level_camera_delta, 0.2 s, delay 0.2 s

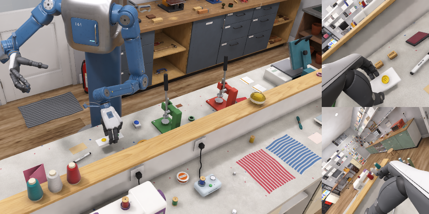R -600 967 1458, 93 26 -27, -32 17 -93, 136, tips 21 -16 175, 30 148 177, 6 149 178, -18 150 173, -40 147 146. L -227 1402 1468, 1 100 0, -56 0 83, 55, tips 21 -27 177, 34 -103 178, 9 -103 178, -14 -60 80, -31 -60 73. Camera 1486, 4 61 79, 100 -7 0

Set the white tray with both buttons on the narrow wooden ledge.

R500500500500500500500t500500500 L514407465501500500485t501485498i499507499m500507498r499498499l501500500
